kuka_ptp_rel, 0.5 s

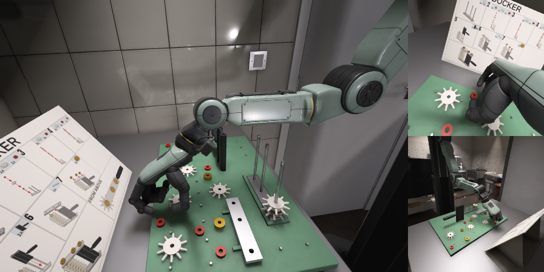R joints -8 25 66 13 -53 7, 742 163 55, -2 29 -96, 100 4 -1, 22, tips 22 27 129, 22 84 131, 8 52 89, -13 48 80. Torso joints 816. Base. Camera 631 481 422, 2 -89 -46, -100 0 -4

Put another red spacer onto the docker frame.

PTP_REL {A1 0.59, A2 2.85, A3 -7.84, A4 3.16, A5 4.14, A6 -5.11}
GRIP(21.7)
